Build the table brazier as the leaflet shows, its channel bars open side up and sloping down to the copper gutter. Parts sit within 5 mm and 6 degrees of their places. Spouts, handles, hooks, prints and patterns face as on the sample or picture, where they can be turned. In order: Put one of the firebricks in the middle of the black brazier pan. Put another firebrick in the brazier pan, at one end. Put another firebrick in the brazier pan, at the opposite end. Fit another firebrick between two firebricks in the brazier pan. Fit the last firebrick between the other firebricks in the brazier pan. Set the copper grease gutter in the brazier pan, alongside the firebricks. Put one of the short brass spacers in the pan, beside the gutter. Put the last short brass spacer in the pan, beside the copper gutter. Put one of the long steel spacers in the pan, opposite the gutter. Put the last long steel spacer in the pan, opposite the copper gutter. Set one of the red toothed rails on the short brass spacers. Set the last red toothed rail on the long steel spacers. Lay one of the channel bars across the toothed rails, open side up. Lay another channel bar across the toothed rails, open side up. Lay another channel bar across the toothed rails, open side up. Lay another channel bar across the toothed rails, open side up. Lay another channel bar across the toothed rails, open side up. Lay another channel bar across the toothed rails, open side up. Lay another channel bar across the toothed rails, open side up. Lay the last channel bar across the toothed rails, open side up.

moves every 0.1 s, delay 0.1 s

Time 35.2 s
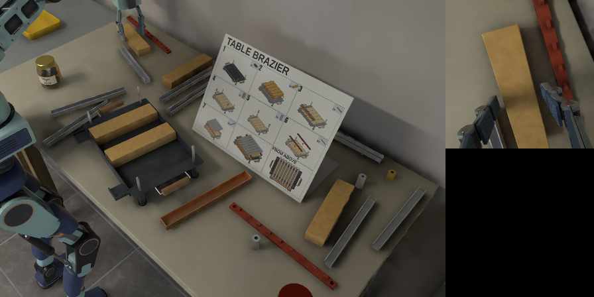C547 R411730625500600500584500554064e368646549

hold
hold
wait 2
R500492500
R503483499
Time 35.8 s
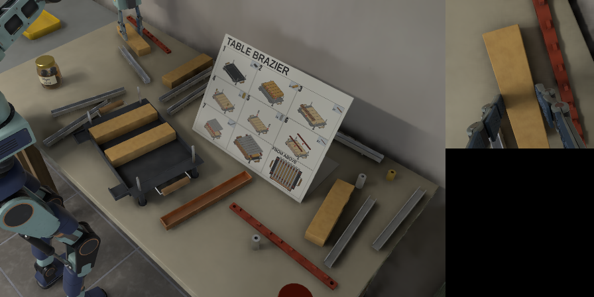C547 R411730625500600500584500554053e368647549

R515473492500501500500
R528469484501502500500
R539472477501505500500
R544477475500507500500
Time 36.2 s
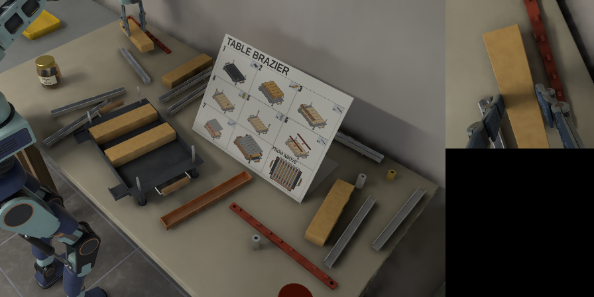C547 R417722622500600500585500553052e371643547

R546482472500510500500
R543486470500512500500
R538487465500513499500
R533487459500513499500
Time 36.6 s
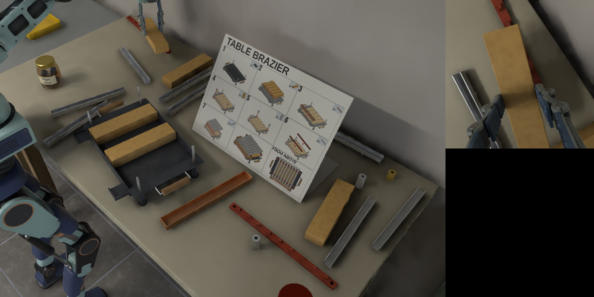C547 R436716610499600500592501540052e381641541

R527487453500513499500e501466485
R522488450499513500500e497467484
R517489448499513500500
R515489447499514500500
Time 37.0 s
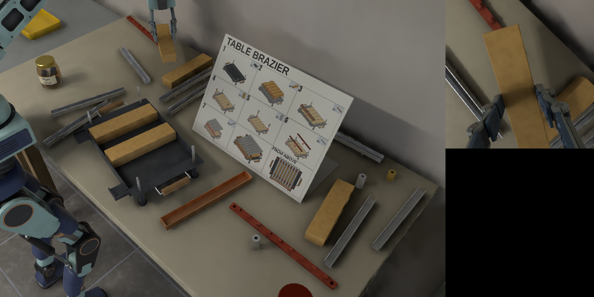C547 R449712590500600501598500521052e382627533

R511490446499514500500
R510490445499513500500
R507491444500513500500
R505491446500513500500
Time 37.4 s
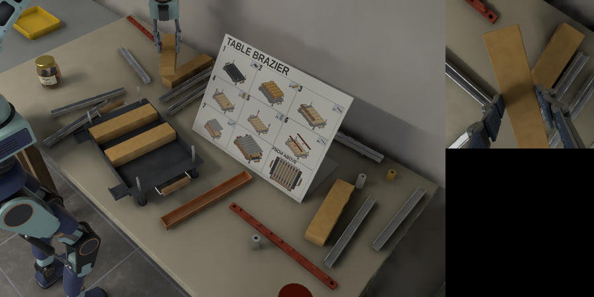C547 R454710566500600500600500500052e381613524

R504492444499514500500
R504492446499513501500
R503492445499513501500
R502492445499513500500e496486484
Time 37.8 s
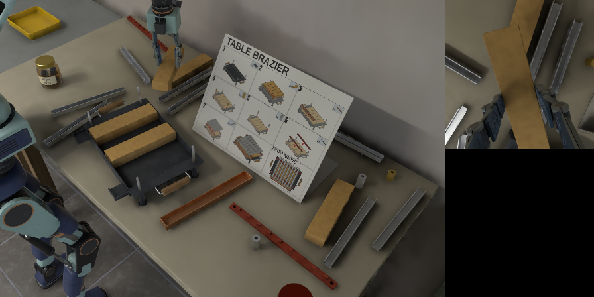C547 R456708542500600501598500480052e379603515

R500492445499513500500
R500493446500513500500
R501493446500513500500
R500493445499513500500
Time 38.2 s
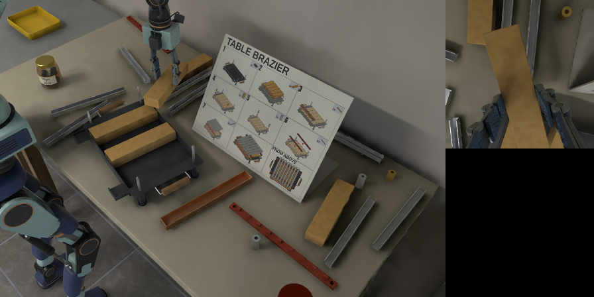C547 R456706518500600501592500460052e378597506

R500492445499513500500
R500493444499514500500
R501493445500514500500
R501493445500513501500
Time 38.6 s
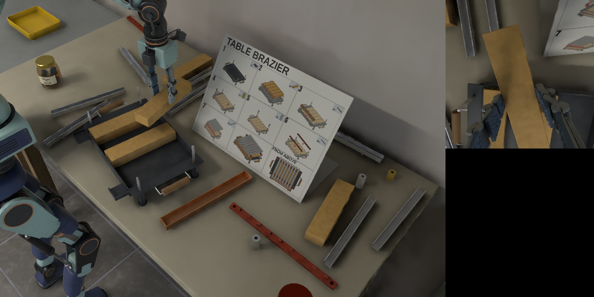C547 R456704497500600500583500445052e378593498

R500493445500513501500e507499487
R500493446499513500500
R500496446499512499500
R501499445499511500500
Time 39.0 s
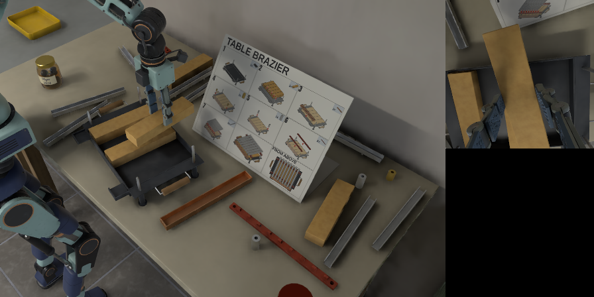C547 R456703470500600501568501427052e381593491

R501505450500507500500
R501511456499504500500
R499514473499502500500
R499513489
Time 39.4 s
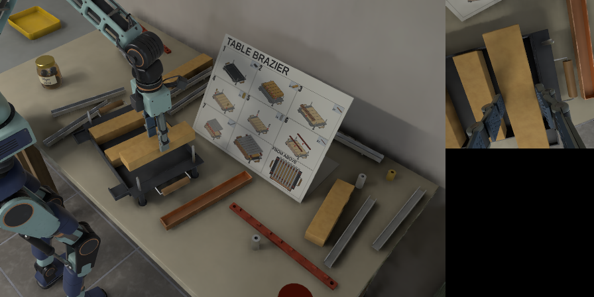C547 R457706448500600501559501419052e388595484

R500506498
R500499499
hold
hold
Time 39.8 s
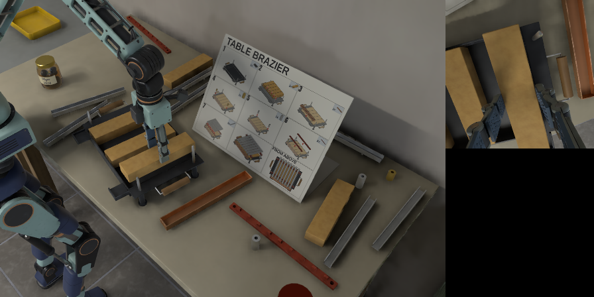C547 R457711445500600500559500419052e390597483

hold
hold
R499496501
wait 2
R499496500
